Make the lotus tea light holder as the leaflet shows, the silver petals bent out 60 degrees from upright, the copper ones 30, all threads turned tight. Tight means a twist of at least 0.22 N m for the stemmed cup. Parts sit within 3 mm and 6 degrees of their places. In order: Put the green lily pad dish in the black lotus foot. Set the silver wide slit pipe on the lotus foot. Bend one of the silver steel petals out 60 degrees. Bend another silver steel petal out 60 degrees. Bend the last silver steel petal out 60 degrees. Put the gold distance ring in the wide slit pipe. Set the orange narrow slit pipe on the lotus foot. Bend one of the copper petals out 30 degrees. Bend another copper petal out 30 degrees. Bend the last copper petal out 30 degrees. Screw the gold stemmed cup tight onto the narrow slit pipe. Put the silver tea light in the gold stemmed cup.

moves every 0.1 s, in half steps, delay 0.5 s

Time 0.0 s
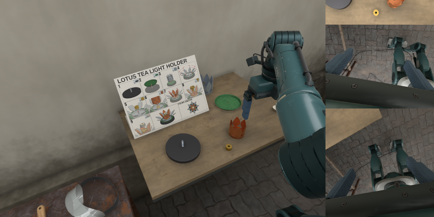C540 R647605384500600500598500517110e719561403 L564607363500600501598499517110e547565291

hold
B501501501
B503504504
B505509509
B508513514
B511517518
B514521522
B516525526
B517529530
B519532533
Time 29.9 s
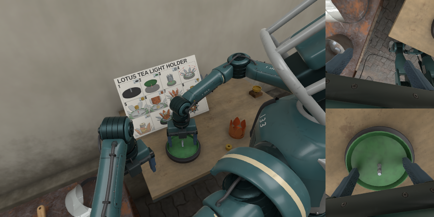C540 R502667390500600500600500503094e563600430 L463632328500600500583499556110e464606258

R600470571499492497500
R595474582501490498500
R590478591501490498500
R582480598499492497500e621496519
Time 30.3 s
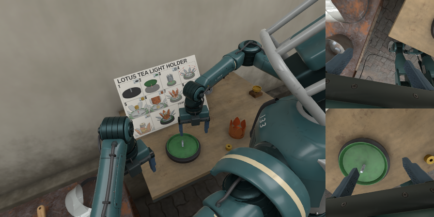C540 R519656397499600500600501508094e579592441 L463632328500600501583499556110e464606258

R574484604499492497500e613498508
R563486612501492498500
R554490617500492500500
R543488620500492500500
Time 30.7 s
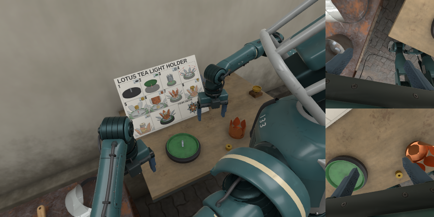C540 R539650413499600500599501515094e605591449 L463632328500600501583499556110e464606258

R533492621501492498500
R521494624503492499500
R508498626503492499500e497500501
R496500627503490499500e473494504
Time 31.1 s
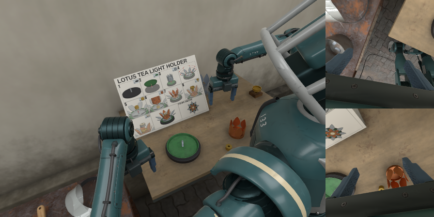C540 R553647436499600499598501521094e626592450 L463632328500600500583499556110e464605258

R484504625502490501500
R469508624502492501500
R455512614501492498500
R443518594503492499500 L500500500
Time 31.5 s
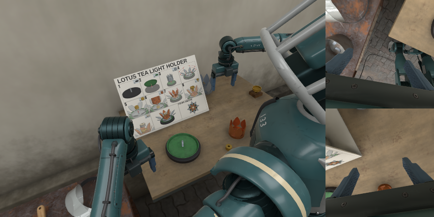C540 R558646461500600500596500526094e631593449 L463632328500600501583499556110e464605258

R439524569502494501500
R445524539502496501500
R459520514
R477512501
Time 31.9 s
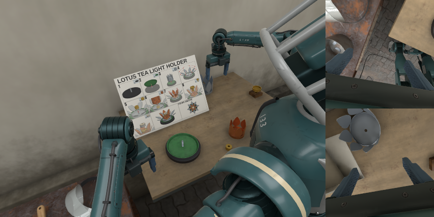C540 R553647487500600499595500533094e617594450 L463632328500600500583500556110e464605258

hold
hold
R499500502
hold
